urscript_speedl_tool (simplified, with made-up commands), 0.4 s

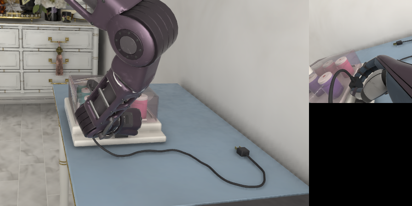R -58 345 963, -26 41 88, 96 0 28, 19, tips 13 22 104, 20 54 105, 5 54 105, -9 35 47, -18 35 43. Base. Camera 418, 2 30 95, 100 -7 0

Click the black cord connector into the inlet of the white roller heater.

speedl(in_tool([-0.024, 0.005, 0.010, -0.02, -0.02, 0.00]), a=5)
rq_move(242)
set_thumb([0.003, 0.012, -0.006])
set_index([-0.001, -0.006, -0.005])
set_middle([0.002, -0.004, -0.002])
set_ring([-0.001, 0.003, 0.000])
set_little([0.000, 0.000, 0.000])
set_base([0.000, 0.000, 0.000])
